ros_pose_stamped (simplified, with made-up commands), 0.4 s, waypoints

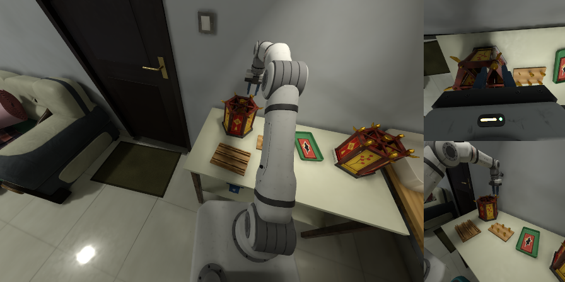R 742 -45 231, 1 0 -100, -23 -97 0, 32. Base. Camera -1 154 706, 62 3 -79, 5 -100 0
pose: {position: {x: 0.7424, y: -0.0446, z: 0.2312}, orientation: {x: 0.993, y: -0.114, z: 0.004, w: 0.002}}
gripper: {position: 0.0325}
base: {forward: 0.0000, left: 0.0000, turn_left: 0.000}

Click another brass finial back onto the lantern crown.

pose: {position: {x: 0.7076, y: -0.0752, z: 0.2486}, orientation: {x: 0.993, y: -0.118, z: 0.004, w: 0.002}}
base: {forward: -0.0002, left: 0.0000, turn_left: 0.000}
